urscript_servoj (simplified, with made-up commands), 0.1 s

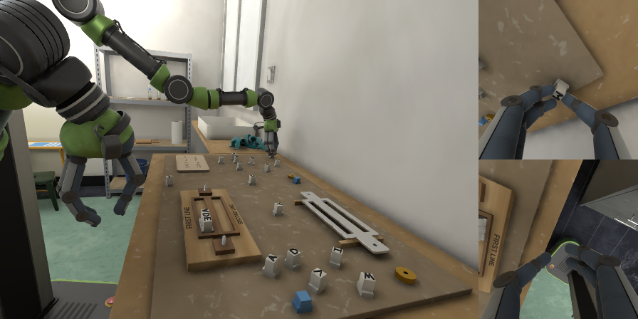R joints 24 -5 134 39 -107 131, 404 -292 895, 0 0 -100, -72 -69 0, 21, tips 0 -19 145, 12 18 146, -12 18 146. L joints 16 46 49 -13 -64 -129, 764 402 843, 13 -26 -96, 51 84 -16, 7, tips 0 13 145, 12 -13 146, -12 -9 145. Torso joints 569. Base. Camera 596 -625 1080, 2 96 -27, 100 0 7
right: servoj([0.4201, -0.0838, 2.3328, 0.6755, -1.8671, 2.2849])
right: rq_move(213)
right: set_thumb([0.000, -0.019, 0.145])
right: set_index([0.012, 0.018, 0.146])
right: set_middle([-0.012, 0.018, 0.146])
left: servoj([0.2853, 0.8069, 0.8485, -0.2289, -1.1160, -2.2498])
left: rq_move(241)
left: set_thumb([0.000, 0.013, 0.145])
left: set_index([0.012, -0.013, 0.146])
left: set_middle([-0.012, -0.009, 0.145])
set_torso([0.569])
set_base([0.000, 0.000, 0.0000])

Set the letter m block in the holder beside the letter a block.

right: rq_move(212)
right: set_thumb([0.000, -0.020, 0.145])
right: set_index([0.012, 0.019, 0.146])
right: set_middle([-0.012, 0.019, 0.146])
left: rq_move(255)
left: set_thumb([0.000, 0.010, 0.144])
left: set_index([0.012, -0.009, 0.145])
left: set_middle([-0.012, -0.007, 0.145])
set_base([0.000, 0.000, 0.0005])
